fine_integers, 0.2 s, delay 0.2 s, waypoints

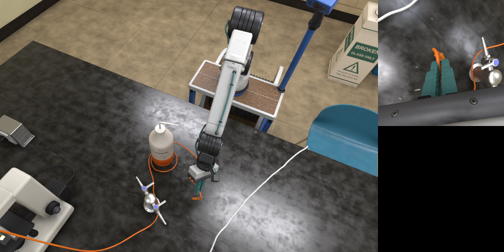R 921 56 928, 47 7 -88, 76 -54 37, 5. Camera 1267 132 1910, -51 -20 -83, -43 90 4
92139,5560,92795,25168,14073,6837,467

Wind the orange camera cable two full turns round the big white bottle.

93221,-6095,94795,28975,8064,4781,14
